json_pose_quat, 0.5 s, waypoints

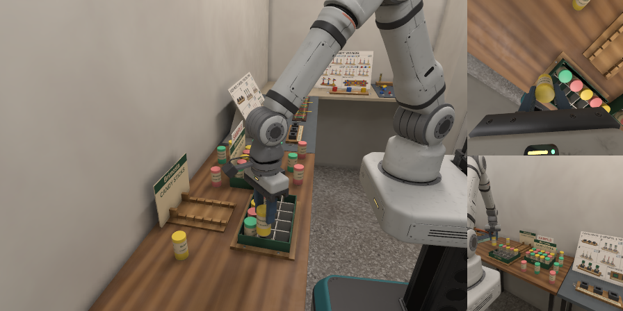R 471 259 135, 0 0 -100, 63 -78 0, 35. Base. Camera 441 801 569, 16 -88 -45, -99 -16 -4
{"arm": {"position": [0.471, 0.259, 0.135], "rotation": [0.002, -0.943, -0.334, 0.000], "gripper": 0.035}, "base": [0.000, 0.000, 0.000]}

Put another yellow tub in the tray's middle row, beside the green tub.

{"arm": {"position": [0.465, 0.225, 0.143], "rotation": [0.000, -0.943, -0.334, 0.001], "gripper": 0.030}}
